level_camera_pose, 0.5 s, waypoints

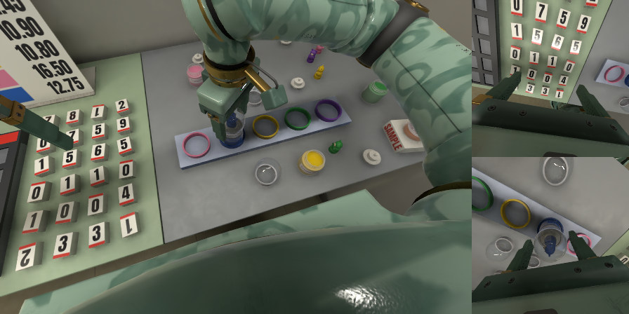R -8 306 216, 0 100 -1, -54 -1 -84, 71. L -315 228 107, 0 100 1, 96 0 29, 110. Base. Camera 1191, 0 92 40, 100 0 0
R498577304500600499446499416071 L421557277500600501596500529110 B500500500

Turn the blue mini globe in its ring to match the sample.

R498577304501600499447499416020
